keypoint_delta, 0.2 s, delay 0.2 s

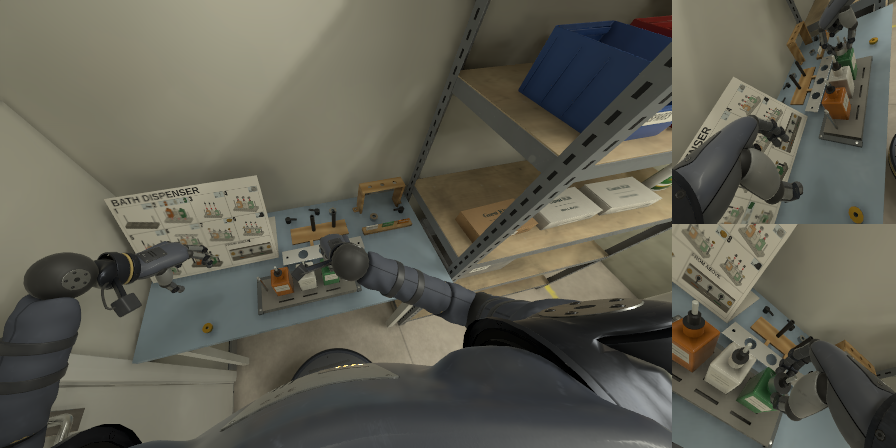R -18 596 287, -1 100 0, -29 0 96, 24, tips 15 27 124, 24 66 126, 6 65 125, -10 41 57, -22 42 51. L -351 523 215, 0 100 0, -52 0 -85, 62, tips 15 -8 125, 24 -85 125, 6 -85 125, -10 -40 66, -21 -39 60. Base. Camera 739, 0 82 58, 100 0 0

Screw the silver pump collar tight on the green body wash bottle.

R501500501496500514505500486t503517496i498491498m501493497r500501500l501500500 L501500501501500503497500495t500500500i500499500m500500500r500500499l500500500
